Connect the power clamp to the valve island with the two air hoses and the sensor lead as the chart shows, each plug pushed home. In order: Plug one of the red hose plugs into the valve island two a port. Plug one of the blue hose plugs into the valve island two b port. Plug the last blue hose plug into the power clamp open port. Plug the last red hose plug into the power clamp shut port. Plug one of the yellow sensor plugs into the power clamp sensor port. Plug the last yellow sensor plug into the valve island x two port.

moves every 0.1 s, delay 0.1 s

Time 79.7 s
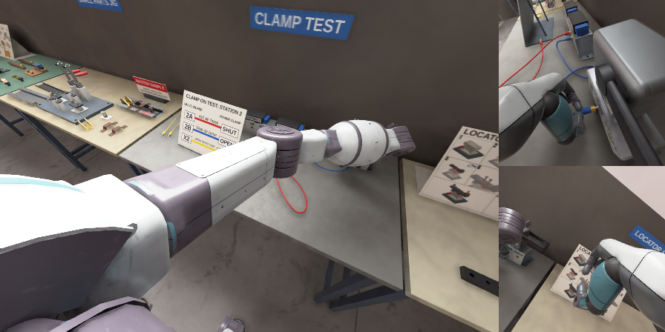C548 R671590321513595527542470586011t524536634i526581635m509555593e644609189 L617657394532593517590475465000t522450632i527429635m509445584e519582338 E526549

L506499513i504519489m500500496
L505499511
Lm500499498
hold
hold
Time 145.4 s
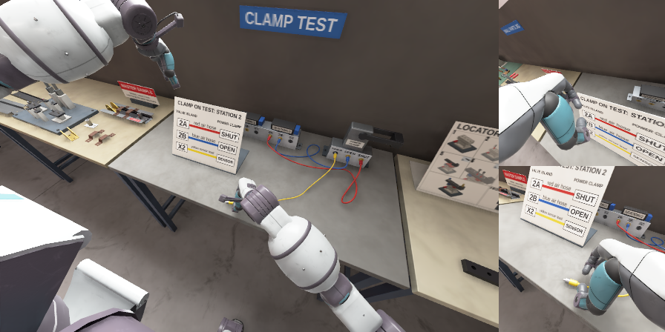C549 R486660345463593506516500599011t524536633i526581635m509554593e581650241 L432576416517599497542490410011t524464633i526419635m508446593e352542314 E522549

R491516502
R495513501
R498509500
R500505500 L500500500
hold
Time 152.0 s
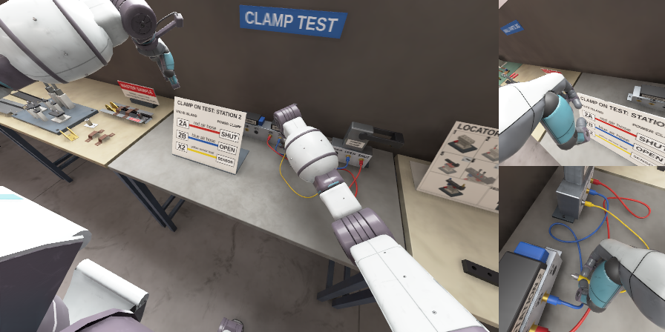C549 R544656415471584545579548461000t524546633i527572635m509556578e573617294 L432576416517599497542490410011t524464633i526419635m508446593e352542314 E522549

Rt502508497i502491496
Rt502507497i502492496
R501500502m500500501
R503500510e503488508
R506500519e506479515
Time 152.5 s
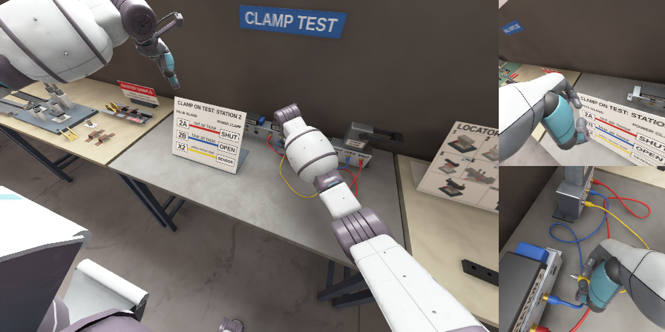C549 R544657415471584545579548461000t525545633i528572635m509556578e572617294 L432576416517599497542490410011t524464633i526419635m508446593e352542314 E522549

R508498520t502509496i501491495e506477516
R506501514t502511495i501489494e504484511
R504499509t502512494i502487493e504488507
R503498507t502514493i503486492m500499500e504490506
R503500505t502511495i502489494e502493504
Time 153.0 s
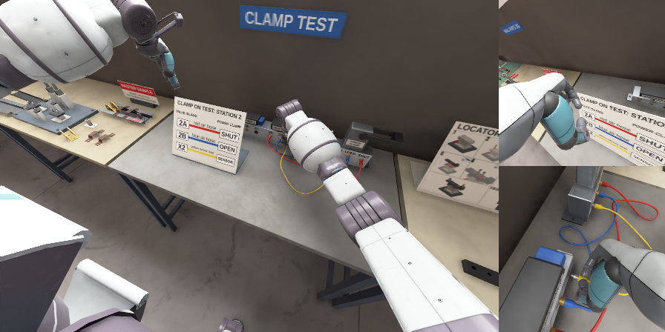C549 R547656423471584545579548461000t525545633i527572635m509556578e574608301 L432576416517599497542490410011t524464633i526419635m508446593e352542314 E522549

R503500504t501507497i501492496m500500499
R502500503
Rt502509495i502490494m500500501
Rt503512494i503488493m500500501
Rt503513493i503486492
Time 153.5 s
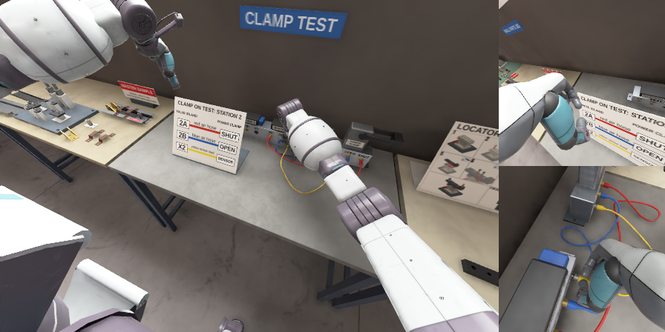C549 R548656424471584545579548461000t524545633i527572635m509556578e575605302 L432576416517599497542490410011t524464633i526419635m508446593e352542314 E522549

Rt503516492i503484491
R501500502t503518490i502482489
R501500503i502482489
hold
hold
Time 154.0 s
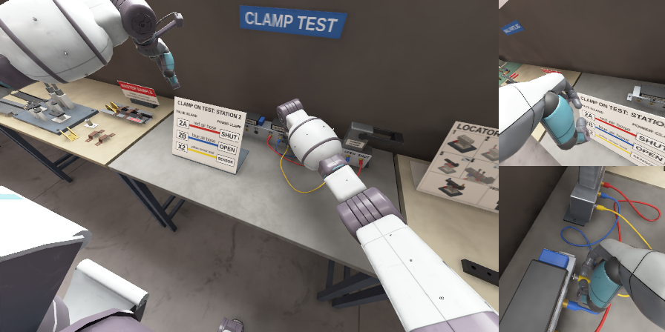C549 R548656425471584545579548461000t524546633i528572635m509556579e575605302 L432576416517599497542490410011t524464633i526419635m508446593e352542314 E522549

hold
hold
R502500502
R504499502
R504499503
R504500505
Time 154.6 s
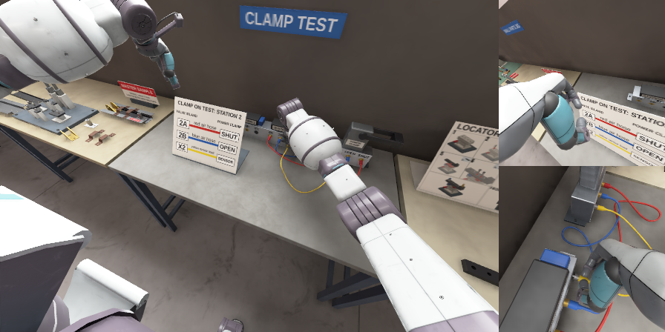C549 R548656425471584545579548461000t523546633i527572635m509556579e575605303 L432576416517599497542490410011t524464633i526419635m508446593e352542314 E522549

R504500506
R504499506e503492504
Re504493503
Rt506517491i504482489
R503500502
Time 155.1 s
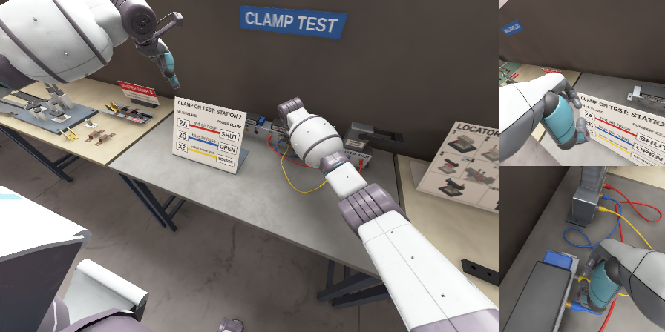C549 R549656426471584545579548461000t523546633i527572635m509556579e576603304 L432576416517599497542490410011t524464633i526419635m508446593e352542314 E522549

hold
R502500502t504513493i503486492
R501500500t501505498i501495498
R499500498t500499500i500501500
R499499497
R498497496t500499500
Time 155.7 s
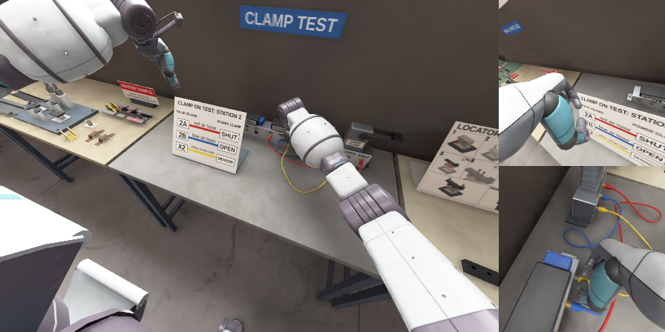C549 R548656426471584545579548461000t523545633i527573636m509556579e576603303 L432576416517599497542490410011t524464633i526419635m508446593e352542314 E522549

R499491493t500499500i500501500
R499483489t500497500i500503500
R499475484t500493500i499507499m500499504
R498474482t500493500m500498508
R499483487m500498509
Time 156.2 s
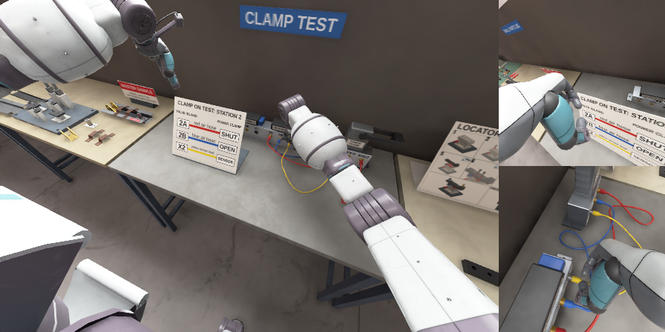C549 R548649421471584545579548461005t523541633i527577635m509556580e580605301 L432576416517599497542490410011t524464633i526419635m508446593e352542314 E522549

R500494495t501498500i500501500m500500508e506498499
Rm500500506
hold
hold
Rm500500501
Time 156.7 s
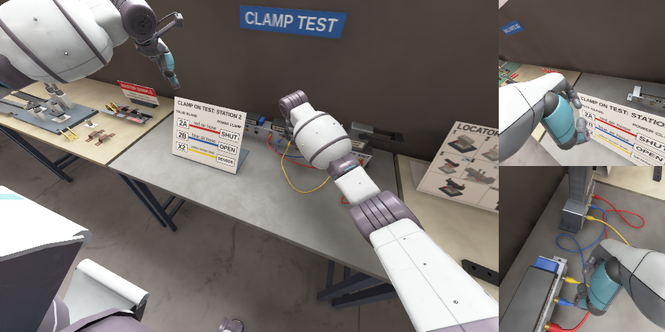C549 R548645418471584545579548461011t524536633i526581635m509554592e582605299 L432576416517599497542490410011t524464633i526419635m508446593e352542314 E522549

R500493496t500496500i499503500
R500483489501498500500t500492500i499507500
R505474481503495500500t500490500i499510500
R513469473506490501500t499489504i498510504
R521466469508487502500t496489510i497509509e555502469
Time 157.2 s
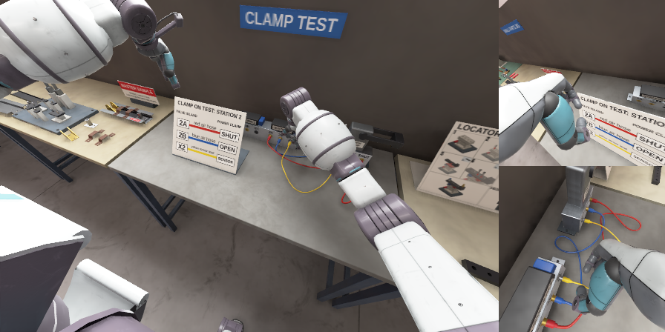C549 R549639413470584546580548464022t524529633i525588635m509554593e587607297 L432576416517599497542490410011t524464633i526419635m508446593e353542314 E522549

R527464466509485503500t497490514i498507512e565494465
R529464466509484504500t499492514i498510514e562493461
R528466465509483505500t502494510e554499457
R528466466509483505500
R528465466508483506500t501499501i500501501
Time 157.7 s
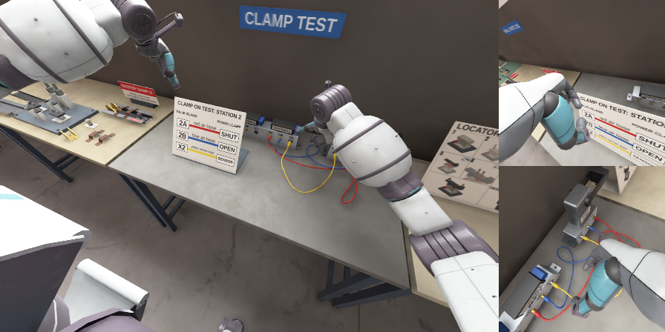C549 R560621397454574549583555494046t522513651i521605653m509554593e614606280 L432576416517599497542490410011t524464633i526419635m508446593e352542314 E522549

R528465467508483507500t500499500
R528467467507484507500t499498500
R526470470506486507500e532493460
R522474475505488507500t499499500e527492466
R516481483504491505500
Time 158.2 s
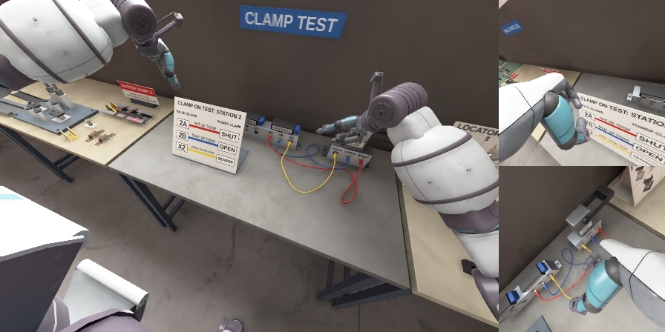C549 R573604380435563543575562523049t522511653i521606654m509554593e634605258 L432576416517599497542490410011t524464633i526419635m508446593e352542314 E522549

R508491492
hold
R499500500
hold
hold
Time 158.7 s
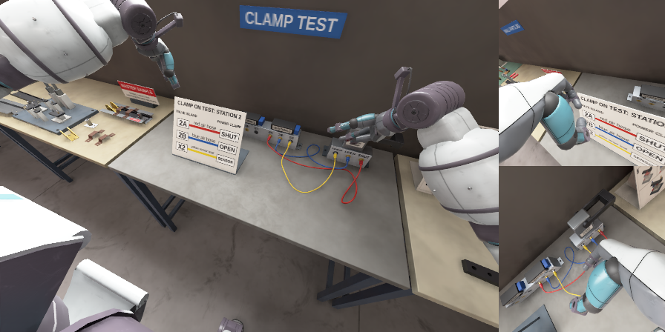C549 R577599375429559540570564531049t521510653i521606654m509554593e639603252 L432576416517599497542490410011t524464633i526419635m508446593e352542314 E522549

hold
hold
hold
hold
hold
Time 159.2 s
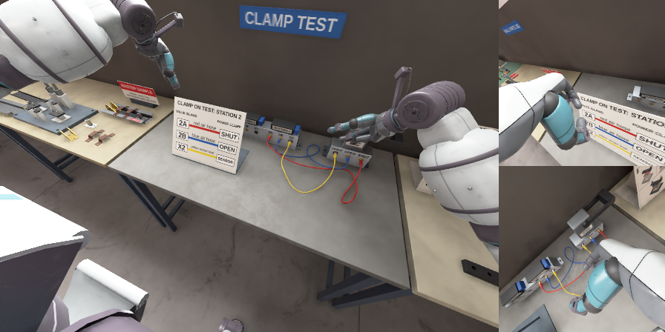C549 R577599375429558540570564531049t521510653i521606654m509554593e639603252 L432576416517599497542490410011t524464633i526419635m508446593e352542314 E522549

hold
hold
hold
hold
hold
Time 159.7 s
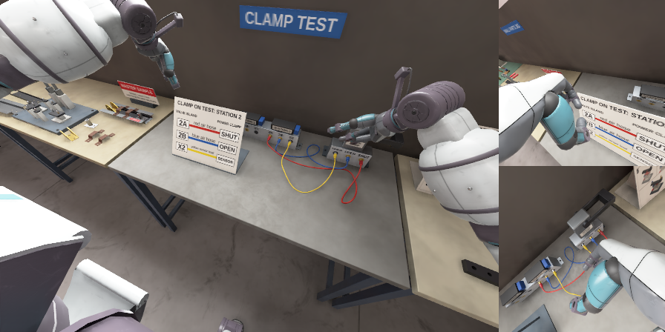C549 R577599375429558540570564531049t521510653i521606654m509554593e639603252 L432576416517599497542490410011t524464633i526419635m508446593e352542314 E522549

done
